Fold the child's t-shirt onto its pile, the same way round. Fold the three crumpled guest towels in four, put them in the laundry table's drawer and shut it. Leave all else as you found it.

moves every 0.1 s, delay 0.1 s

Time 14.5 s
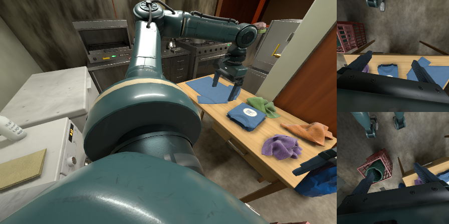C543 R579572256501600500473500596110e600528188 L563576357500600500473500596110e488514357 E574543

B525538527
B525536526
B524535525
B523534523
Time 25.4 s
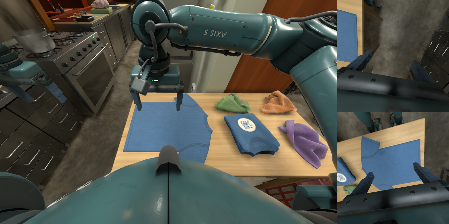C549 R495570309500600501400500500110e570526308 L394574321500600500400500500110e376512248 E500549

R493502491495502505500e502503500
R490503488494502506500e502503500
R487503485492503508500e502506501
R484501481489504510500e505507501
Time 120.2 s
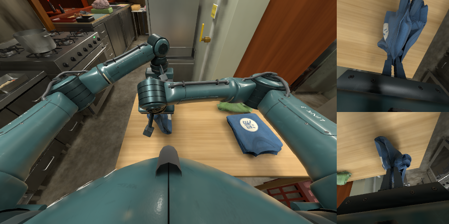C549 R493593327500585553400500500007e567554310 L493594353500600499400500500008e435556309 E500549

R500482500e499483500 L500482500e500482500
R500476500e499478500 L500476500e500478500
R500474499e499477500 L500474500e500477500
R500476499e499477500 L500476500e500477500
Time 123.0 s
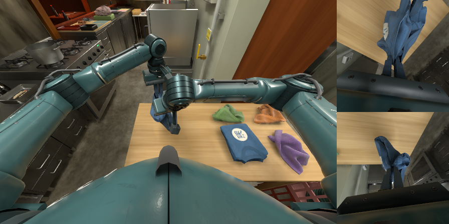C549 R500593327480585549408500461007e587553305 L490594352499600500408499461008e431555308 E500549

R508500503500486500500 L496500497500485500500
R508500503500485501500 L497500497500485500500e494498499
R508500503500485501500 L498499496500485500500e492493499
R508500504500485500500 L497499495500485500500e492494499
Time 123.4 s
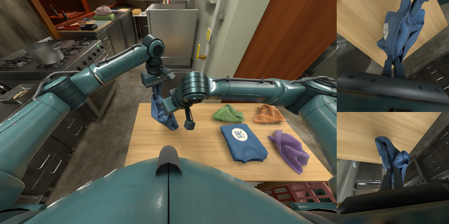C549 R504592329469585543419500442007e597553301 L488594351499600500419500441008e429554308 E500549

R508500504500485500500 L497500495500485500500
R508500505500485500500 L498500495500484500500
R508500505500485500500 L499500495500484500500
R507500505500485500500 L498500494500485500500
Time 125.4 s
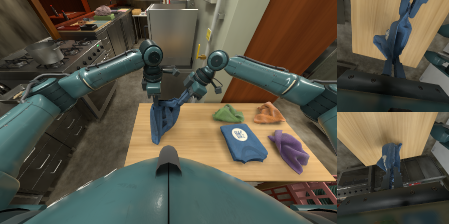C549 R515593340447585495508500400007e603554297 L489594338500600501509501400008e423556306 E500549

R501500502500495500500 L501500498499495500500
hold
R500500500
hold
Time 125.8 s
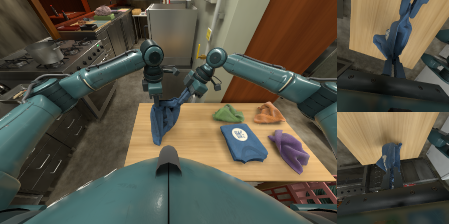C549 R515592341448585492514500401007e602553298 L489594337500600500514500401008e423556306 E500549

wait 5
R498500499500503500500 L498499501501503500500
R496501497501507501500 L496499503501506500500
R496500496501509500500 L495498504500508500500
R496499496500510500500 L495498504500510500500
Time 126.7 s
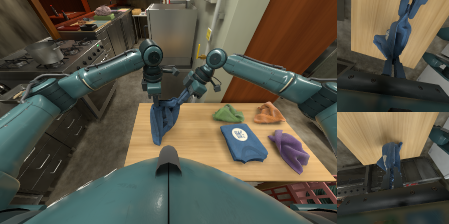C549 R514593340447585496507500400007e603553297 L488594338500600501508501400008e423556306 E500549

R494498496500511500500 L494498505500511500500
R493498495500512500500 L493498506500511500500
R493498494500513500500 L493498507500512500500e497495500
R492498494500513500500 L494498507500513500500e496492500
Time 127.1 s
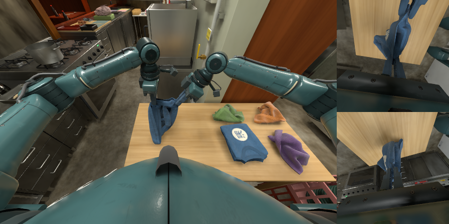C549 R512592338447585506490500401007e605552296 L485593340500600501491501400008e421555305 E500549

R492498494500514500500 L495498506500514500500e498496500
R491498494500515500500 L494498507500515500500e498496500
R490498494500515500500 L494498507500516500500e498496500
R489499494500516500500e494493505 L495498507500517500500
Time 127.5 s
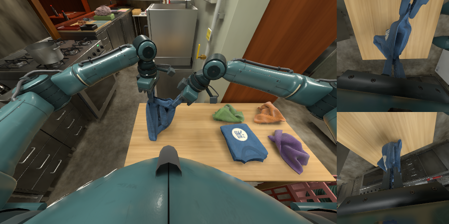C549 R508591335450585517468500405006e604551297 L483592343500600500469500405008e420552305 E500549

R489499493500517500500 L495499507500517500500
R488499493500516500500 L495499507500517500500
R488499494499517500500 L496499507500517500500
R488499494499517500500 L496499507500517500500
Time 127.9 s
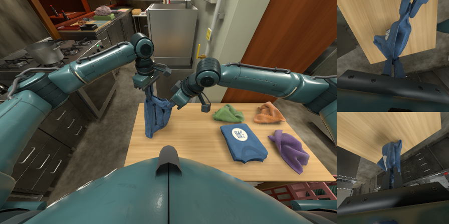C549 R503590332455584529446500416006e599549300 L481592347500600500446500416007e420552305 E500549

R487500495500517500500 L497500506500518500500
R487500495501518500500 L498500506500517500500
R487499495500518500500 L498500506500517500500
R487499495500517500500 L498499505500518500500
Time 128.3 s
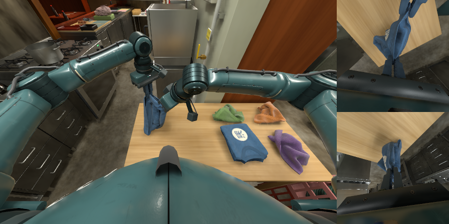C549 R497590330464584540425500433006e590549304 L479592349500600500426500433007e420551306 E500549

R486500496500517500500 L499499505500517500500
R486500497500517500500 L500500504500517500500
R487500497500516500500e471497508 L500500504500517500500
R487500497500516500500e471495507 L500500503501516500500
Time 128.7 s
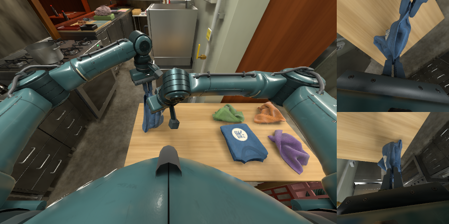C549 R491590328476584548411500455006e577549309 L479592351500600500411500455007e421550306 E500549

R487500497500515500500e470500505 L501499502501515500500
R488500498500514500500e473500504 L500499502500514500500
R489500499500514500500e474500503 L500500502500514500500e502497501
R489500499500513500500 L501500501500514500500
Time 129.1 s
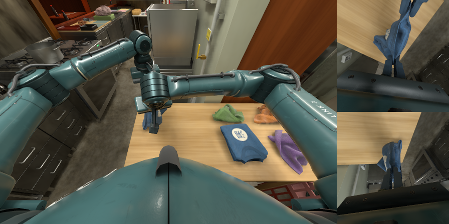C549 R485590327487585552403500476006e565548310 L479591353500600501403500476007e421549306 E500549

R489499499500512500500 L501500501500512500500
R491501499500511500500 L501501500499511500500
R492500499500509500495 L501500501500510500500
R494501499500508500500 L501501500500508500500
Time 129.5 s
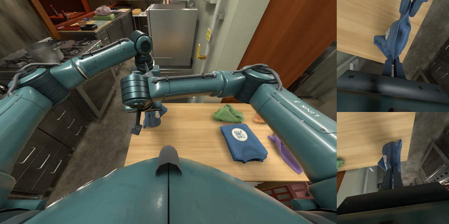C549 R481591327497585553400500494006e556549310 L479592353500600500400500494007e422549306 E500549

R500506500 L504506500500505500500
R506511500 L507511500
R511515501 L511515500
R512518500 L512517500
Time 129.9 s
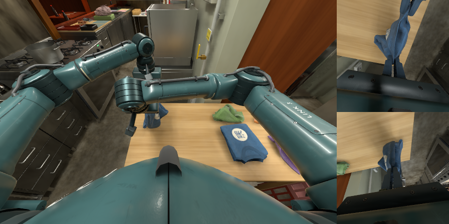C549 R481594327499585553400500499004e556552310 L481595353500600500400500500007e424552307 E500549

R513520499500501500500 L513519500
R514519500 L514520500
R515521500e515506499 L515521500
R515520500 L515520500
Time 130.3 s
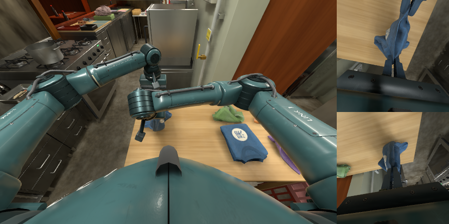C549 R487603327500585553400500500004e563556310 L488604353500600500400500499007e429556307 E500549

R515519500 L515519500
R515519500 L514519500
R514518499 L514518500e514504502
R512517500 L513516500
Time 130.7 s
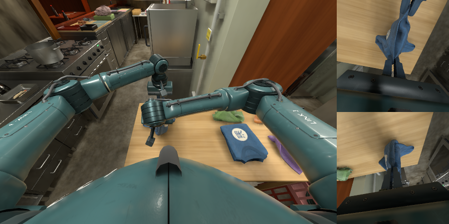C549 R494611327500585553400500500004e569559308 L494612353500600500400500499007e435559308 E500549

R512515500 L512514500
R511513499 L511513500
R509510500 L508510500
R507508500 L507508500
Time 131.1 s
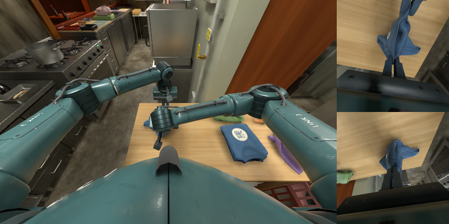C549 R499617327500585553400500500004e573562307 L499619353500600500400500499007e440561308 E500549

R504504500
R501501500 L502501500
hold
hold
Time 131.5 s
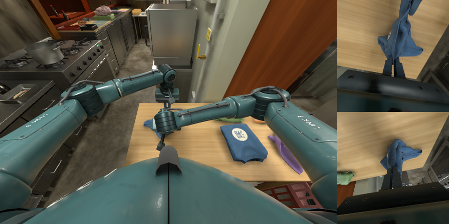C549 R501619327500585553400500500004e574563307 L501620353500600500400500499007e441562308 E500549

hold
B500497500
B500492500
B500486500
B499480500
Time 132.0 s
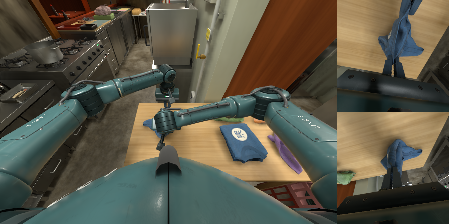C549 R501619327500585553400500500004e576563307 L501620353500600500400500499007e442562308 E500549

B499474500
B499470501
B499468501
L500500500 B499467500
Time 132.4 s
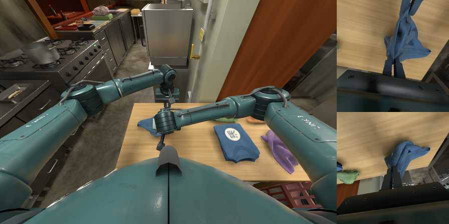C549 R500619327500585553400500500004e576563307 L501620353500600500400500499007e443562308 E500549

B499467500
B499468501
B499470501
B499473500
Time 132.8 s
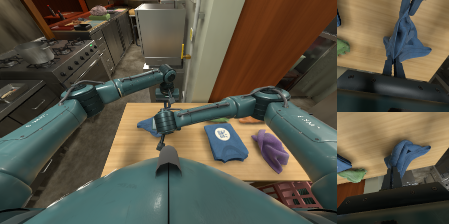C549 R500619327500585553400500500004e576563307 L500620353500600500400500499007e442562308 E500549

B500478500
B500484500
B500490500
hold
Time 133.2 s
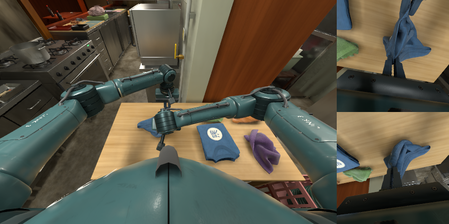C549 R500619327500585553400500500004e574563307 L500620353500600500400500499007e441562308 E500549

hold
hold
hold
hold
